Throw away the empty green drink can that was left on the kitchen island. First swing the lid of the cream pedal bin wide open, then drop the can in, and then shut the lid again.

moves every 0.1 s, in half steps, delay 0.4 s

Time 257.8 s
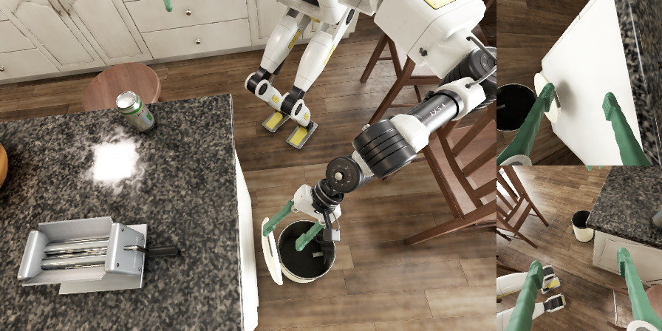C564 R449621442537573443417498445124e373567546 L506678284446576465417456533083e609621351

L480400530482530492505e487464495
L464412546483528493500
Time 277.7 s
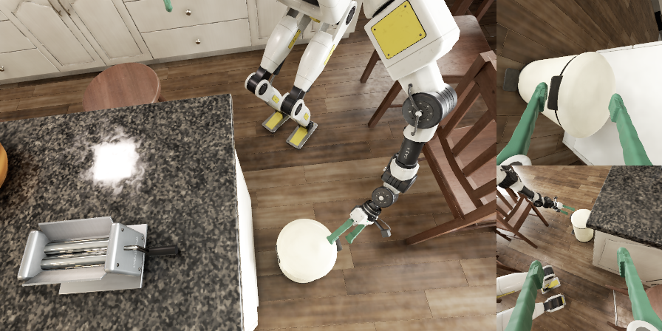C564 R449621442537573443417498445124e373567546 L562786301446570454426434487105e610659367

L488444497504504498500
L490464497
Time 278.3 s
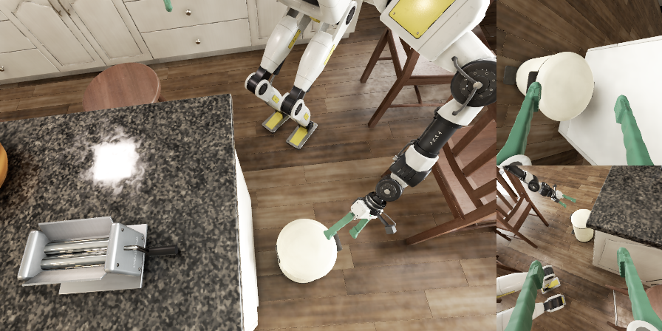C564 R449621442537573443417498445124e373567546 L558757300449576459421440487124e623633362

hold
hold
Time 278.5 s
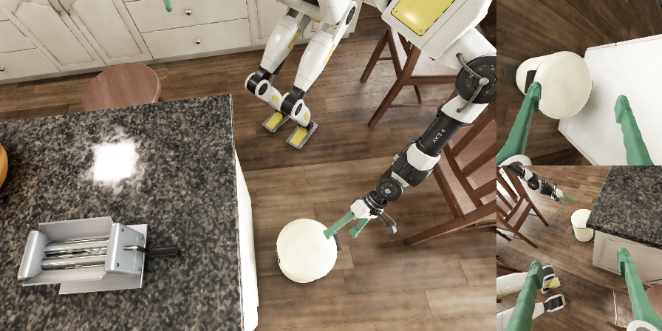C564 R449621442537573443417498445124e373567546 L557755300449576460421440487124e624632362

hold
hold
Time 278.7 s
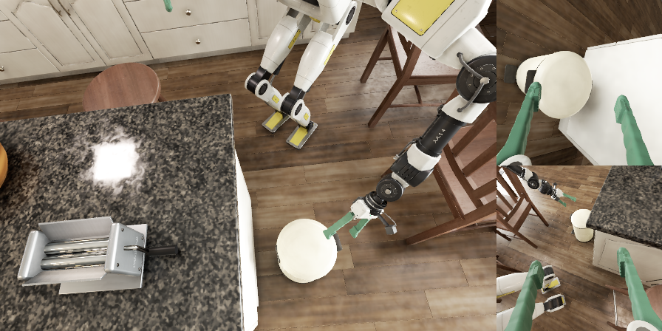C564 R449621442537573443417498445124e373567546 L557755300449576460421440487124e624631362

hold
hold
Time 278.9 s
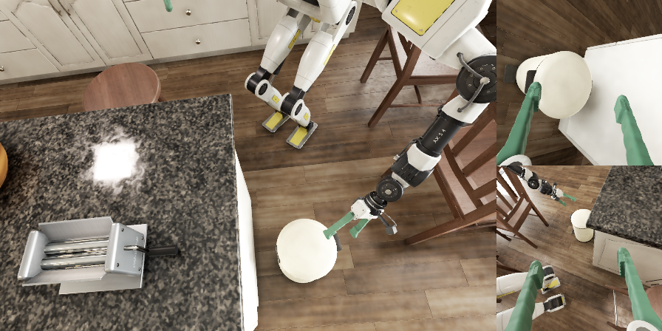C564 R449621442537573443417498445124e373567546 L557755300449576460421440487124e624631362

hold
hold
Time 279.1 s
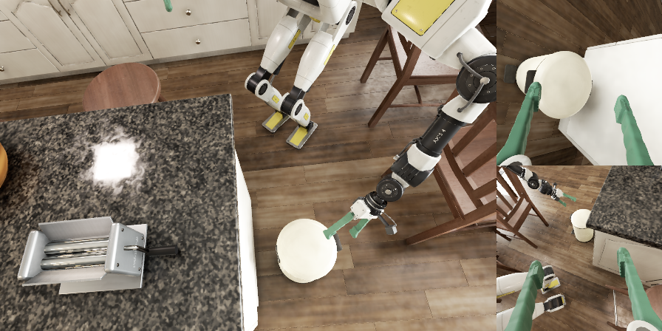C564 R449621442537573443417498445124e373567546 L557755300449576460421440487124e624631362

hold
hold
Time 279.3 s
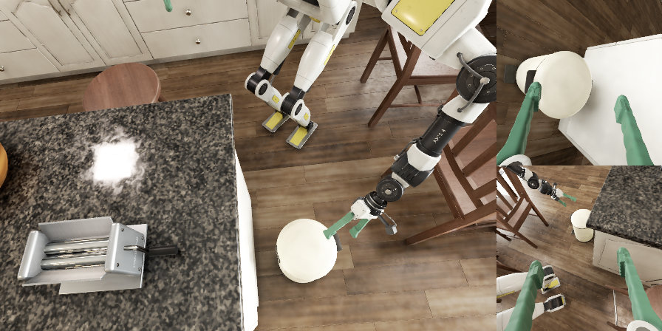C564 R449621442537573443417498445124e373567546 L557755300449576460421440487124e624631362

done
